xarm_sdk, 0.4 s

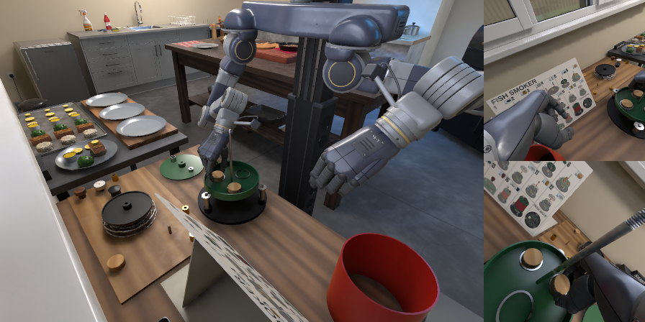R 367 -4 97, 0 0 -100, 98 17 0, 20, tips 16 22 124, 14 70 125, 7 45 63, -10 43 56, -22 42 51. L 370 350 280, -8 -37 -93, -98 21 0, 9, tips 15 -30 124, 15 -64 126, 6 -44 74, -10 -40 66, -21 -39 60. Base. Camera 741 526 582, -56 -61 -56, -74 67 0
right.set_servo_cartesian([366.6, -3.6, 96.7, -179.8, 0.2, 100.1])
right.set_gripper_position(178)
right.move_thumb(15.5, 22.3, 124.2)
right.move_index(14.4, 70.0, 125.4)
right.move_middle(6.7, 44.8, 63.1)
right.move_ring(-10.0, 42.5, 56.1)
right.move_little(-22.0, 41.8, 50.8)
left.set_servo_cartesian([370.4, 350.2, 280.0, 179.9, -22.2, -102.1])
left.set_gripper_position(80)
left.move_thumb(15.2, -29.8, 124.0)
left.move_index(15.5, -63.8, 125.8)
left.move_middle(6.5, -44.0, 73.8)
left.move_ring(-10.1, -40.5, 66.1)
left.move_little(-21.4, -39.1, 59.9)
base.move(0.0, 0.0, 0.0)

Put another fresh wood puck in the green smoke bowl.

right.set_servo_cartesian([366.6, -3.5, 96.0, -179.8, 0.2, 100.0])
right.set_gripper_position(235)
right.move_thumb(15.3, 17.8, 124.3)
right.move_index(14.5, 74.0, 125.6)
right.move_middle(6.8, 44.3, 64.6)
right.move_ring(-10.0, 42.2, 57.1)
right.move_little(-21.8, 41.3, 51.7)
left.set_servo_cartesian([370.5, 350.3, 280.0, 179.9, -22.2, -102.1])
left.move_thumb(15.3, -29.5, 124.1)
left.move_index(15.5, -63.7, 125.5)
left.move_middle(6.2, -43.3, 73.4)
left.move_ring(-10.1, -40.1, 65.8)
left.move_little(-21.1, -38.7, 59.1)
base.move(-0.2, 0.0, 0.0)
